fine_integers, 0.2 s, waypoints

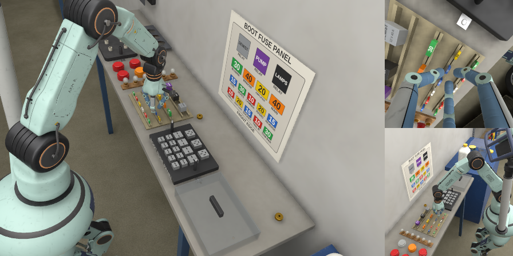R 406 243 937, 1 0 -100, -100 1 -1, 21, tips 0 -18 147, 16 9 146, -16 9 146. Base. Camera 61 -675 1753, 37 63 -69, 89 -44 7
40641,24319,93660,-22034,22290,-51,2063,0,-1838,14688,1576,925,14628,-1575,929,14628,0,0,0

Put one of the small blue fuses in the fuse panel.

40641,24319,93260,-21980,22282,-95,2079,0,-1836,14692,1599,949,14640,-1602,953,14642,-27,13,0
